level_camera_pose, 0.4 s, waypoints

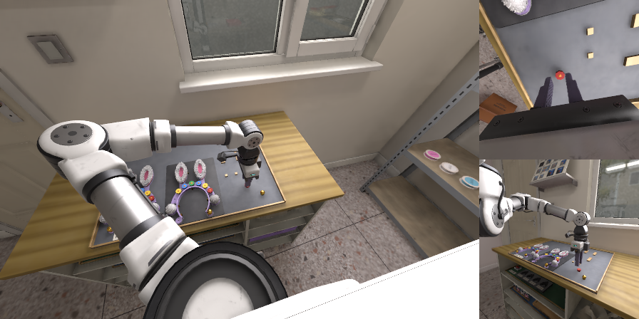R 26 542 368, 0 100 -1, -26 0 96, 25. Base. Camera 596, 0 75 66, 100 0 0
R506635342500600499474500596025 B500500500

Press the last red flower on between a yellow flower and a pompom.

R507644342500600499471501596028
